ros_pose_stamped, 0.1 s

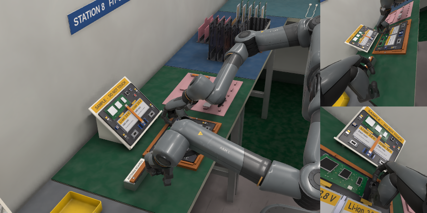R 583 65 15, 1 0 -100, 98 -22 1, 4, tips 17 32 106, 25 59 108, 6 45 64, -14 43 57. L 501 428 76, 0 -1 -100, -70 71 0, 9, tips 17 -28 107, 26 -64 109, 6 -44 74, -13 -40 66. Base. Camera 185 1219 869, 31 -79 -53, -94 -34 -5
right_pose: {position: {x: 0.5825, y: 0.0654, z: 0.0151}, orientation: {x: 0.781, y: 0.624, z: 0.004, w: 0.006}}
right_gripper: {position: 0.0037}
right_thumb: {thumb_x: 0.0165, thumb_y: 0.0320, thumb_z: 0.1056}
right_index: {index_x: 0.0251, index_y: 0.0592, index_z: 0.1080}
right_middle: {middle_x: 0.0056, middle_y: 0.0452, middle_z: 0.0635}
right_ring: {ring_x: -0.0136, ring_y: 0.0428, ring_z: 0.0565}
left_pose: {position: {x: 0.5010, y: 0.4280, z: 0.0760}, orientation: {x: 0.378, y: -0.926, z: 0.003, w: 0.002}}
left_gripper: {position: 0.0092}
left_thumb: {thumb_x: 0.0173, thumb_y: -0.0282, thumb_z: 0.1075}
left_index: {index_x: 0.0255, index_y: -0.0643, index_z: 0.1089}
left_middle: {middle_x: 0.0056, middle_y: -0.0437, middle_z: 0.0744}
left_ring: {ring_x: -0.0131, ring_y: -0.0405, ring_z: 0.0664}
base: {forward: 0.0000, left: 0.0000, turn_left: 0.000}

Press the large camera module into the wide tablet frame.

right_pose: {position: {x: 0.5824, y: 0.0657, z: 0.0170}, orientation: {x: 0.781, y: 0.624, z: 0.004, w: 0.006}}
right_gripper: {position: 0.0058}
right_thumb: {thumb_x: 0.0165, thumb_y: 0.0305, thumb_z: 0.1061}
right_index: {index_x: 0.0251, index_y: 0.0626, index_z: 0.1081}
right_middle: {middle_x: 0.0056, middle_y: 0.0447, middle_z: 0.0671}
right_ring: {ring_x: -0.0136, ring_y: 0.0418, ring_z: 0.0600}
left_pose: {position: {x: 0.5008, y: 0.4279, z: 0.0758}, orientation: {x: 0.378, y: -0.926, z: 0.003, w: 0.002}}
left_gripper: {position: 0.0097}
left_thumb: {thumb_x: 0.0174, thumb_y: -0.0283, thumb_z: 0.1075}
left_index: {index_x: 0.0259, index_y: -0.0643, index_z: 0.1089}
left_middle: {middle_x: 0.0056, middle_y: -0.0437, middle_z: 0.0745}
left_ring: {ring_x: -0.0132, ring_y: -0.0405, ring_z: 0.0665}
